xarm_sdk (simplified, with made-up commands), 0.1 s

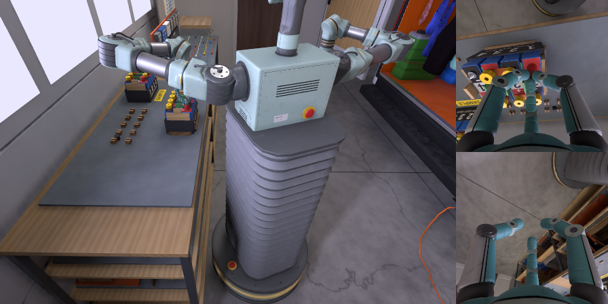R 329 -421 232, 0 0 -100, 33 94 0, 34, tips 0 -25 146, 22 12 147, -22 12 147. L 400 260 178, 0 0 -100, -100 -3 0, 6, tips 0 9 146, 10 -7 148, -8 -7 148. Base. Camera -640 439 729, 72 -27 -64, -35 -94 1
right.set_servo_cartesian([329.1, -421.4, 231.5, -180.0, -0.1, 160.8])
right.set_gripper_position(204)
right.move_thumb(0.0, -25.2, 146.4)
right.move_index(21.8, 12.5, 146.8)
right.move_middle(-21.5, 12.4, 146.9)
left.set_servo_cartesian([399.5, 259.7, 178.4, -179.9, 0.0, -88.5])
left.set_gripper_position(36)
left.move_thumb(0.0, 9.3, 146.0)
left.move_index(10.4, -7.4, 148.1)
left.move_middle(-8.3, -7.4, 148.0)
base.move(0.0, 0.0, 0.0)

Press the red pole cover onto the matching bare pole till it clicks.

right.set_servo_cartesian([328.6, -421.5, 231.6, -180.0, 0.0, 160.7])
right.set_gripper_position(207)
right.move_thumb(0.0, -24.9, 146.4)
right.move_index(22.2, 13.1, 146.8)
right.move_middle(-22.2, 12.9, 147.0)
left.set_servo_cartesian([398.9, 259.4, 180.2, -179.8, 0.0, -88.5])
left.set_gripper_position(34)
left.move_thumb(0.0, 10.3, 147.0)
left.move_index(8.8, -5.8, 147.0)
left.move_middle(-8.8, -6.3, 147.5)
